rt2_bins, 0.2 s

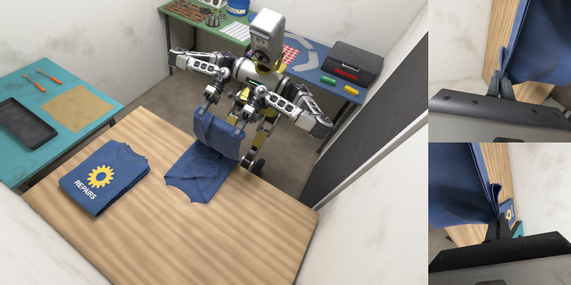R 459 -105 1057, 85 0 -53, 53 0 85, 4. L 459 93 1057, 85 0 -53, -53 0 -85, 5. Base. Camera 1090 308 1841, -53 -28 -80, -55 83 8

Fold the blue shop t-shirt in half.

0 128 128 128 128 128 128 255 128 128 128 128 128 128 239 126 128 128
